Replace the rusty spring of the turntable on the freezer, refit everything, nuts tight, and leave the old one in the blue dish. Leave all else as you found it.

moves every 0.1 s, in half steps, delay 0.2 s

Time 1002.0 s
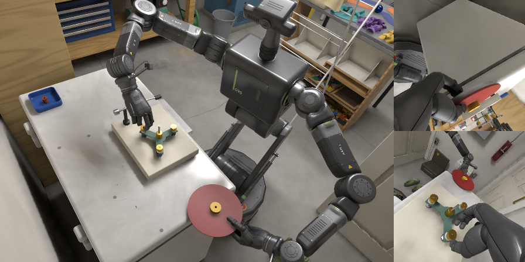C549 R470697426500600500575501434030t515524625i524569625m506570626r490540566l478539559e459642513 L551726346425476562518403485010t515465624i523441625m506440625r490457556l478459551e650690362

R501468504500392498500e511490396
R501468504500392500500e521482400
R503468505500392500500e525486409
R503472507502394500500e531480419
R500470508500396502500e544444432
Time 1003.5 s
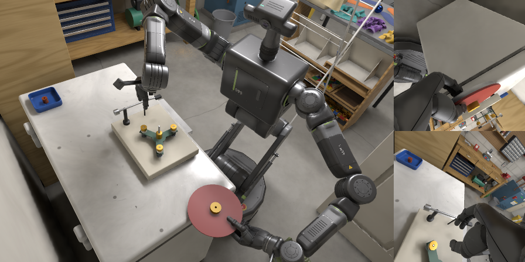C549 R470676433500600500456500590030t515524625i524569625m506570626r490540566l478539559e479613486 L551726345425476562518403485010t515465624i523441625m506440625r490457556l478459551e650690362

R502484519500392500500e477508593 Li495530484
R502486517500392500500e468532597
R501486515500394500500e463548600
R499490512500398500500e467556599
R500490510500402500500e475558593
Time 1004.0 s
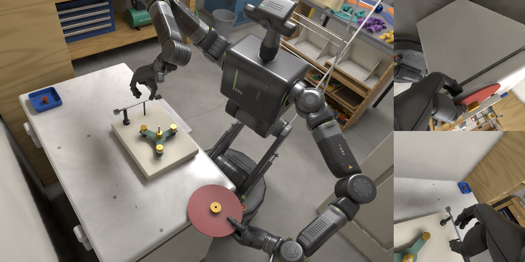C549 R471672436500600500401500515030t515524625i524569625m506570626r490540566l478539559e474614508 L551726345425476562518403485010t515465624i523441625m506440625r490457556l478459551e650690362

R502494511500424500500e482552570
R500494508500448500500e489538547
R501496506500472500500
hold
hold
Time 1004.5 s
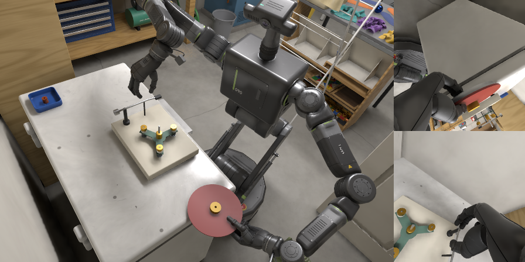C549 R471670438499600500417500444030t515524625i524569625m506570626r490540566l478539559e468627528 L551726346425476562518403485010t515465624i523440625m506440625r490457556l478459551e650690362

hold
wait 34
Lm499526484
hold
hold
Lm500525485
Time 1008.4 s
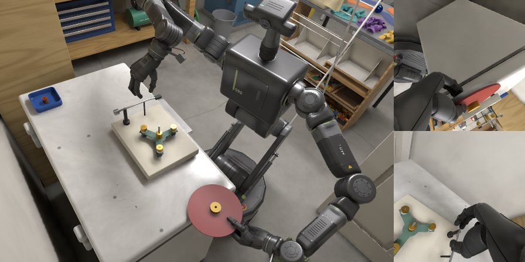C549 R471670438500600501420500440030t515524625i524569625m506570626r490540566l478539559e468628530 L551726345425476562518403485010t515465624i523440625m506440625r490457556l478459551e650690362

L499492504m500525485
L499486504
L499476504503500503500
L499460506
L493446511
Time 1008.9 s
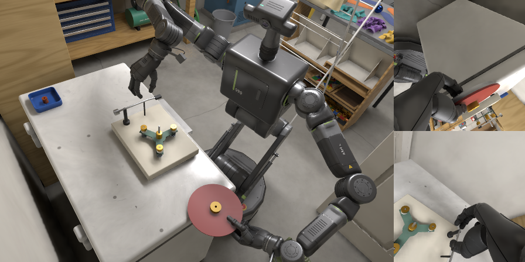C549 R471670438500600501420500440030t515524625i524569625m506570626r490540566l478539559e468628530 L551724346425476562518403485010t515465624i523440625m505440625r490457556l478459551e650690362

L485434521
L472432535
L455436553
L444444567
L438448574
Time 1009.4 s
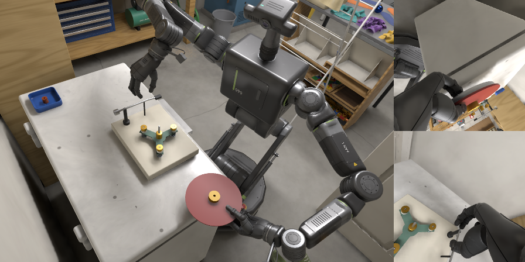C549 R471670438500600501420500440030t515524625i524569625m506570626r490540566l478539559e468628530 L545710352425476561518403484010t515465624i523440625m505440625r490457556l478459551e652685361

L436450574
L436450576e470492487
L438448576
L440450574
R502498502 L438452574
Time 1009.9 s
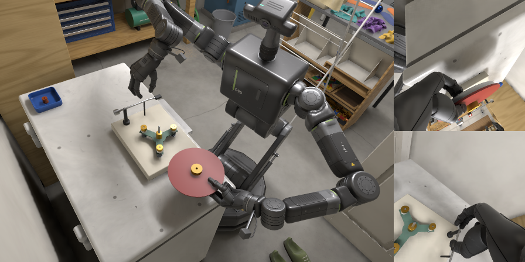C549 R471670438500600501420500440030t515524625i524569625m506570626r490540566l478539559e468628530 L530700369425476562519403484010t515465624i523440625m505440625r490457556l478459551e648684359

L438456572
L440464573
L445474571
L449482570e443490489
L451488569
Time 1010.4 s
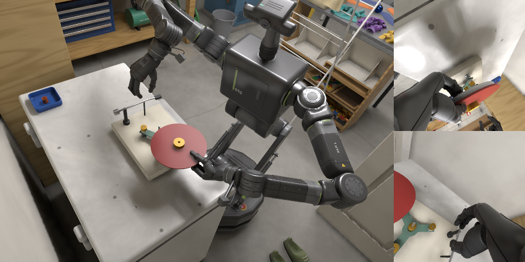C549 R470670439500600501420500440030t515524625i524569625m506570626r490540566l478539559e468628529 L513690389425476562518403484010t515465624i523440625m505440625r490457556l478459551e632682355

L454494565
L454496565
L458498560
L466496550
L477496536
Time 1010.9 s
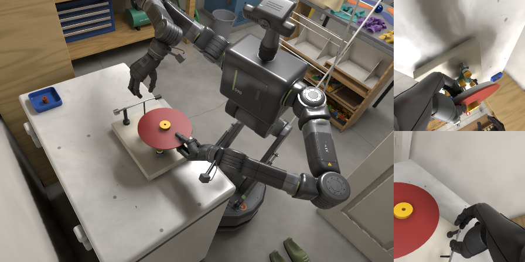C549 R470670439500600501420500440030t515524625i524569625m506570626r490540566l478539559e468628529 L501689405425475562519403484010t515465624i523440625m505440625r490457556l478459551e620680353

L490494518
hold
Li495530483
hold
hold
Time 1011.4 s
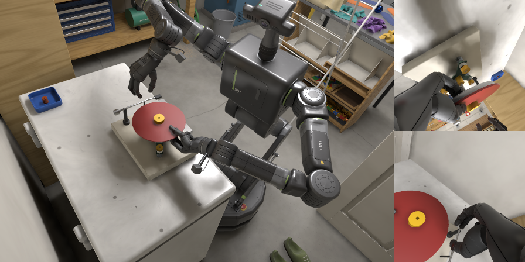C549 R470670439500600500420500440030t515524625i524569625m506570626r490540566l478539559e468628530 L497689411425476562519403484010t515465624i523440625m505440625r490457556l478459551e612678354

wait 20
L502500502499500504500
L502506502
L502508502
L502506500
L502504500t506454472
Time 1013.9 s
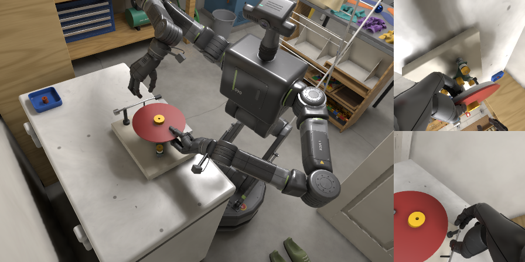C549 R470670439500600500420500440030t515524625i524569625m506570626r490540566l478539559e468628530 L497691411425476562519403485010t515465624i523440625m505440625r490457556l478459551e612679354

L502504500
hold
hold
hold
hold
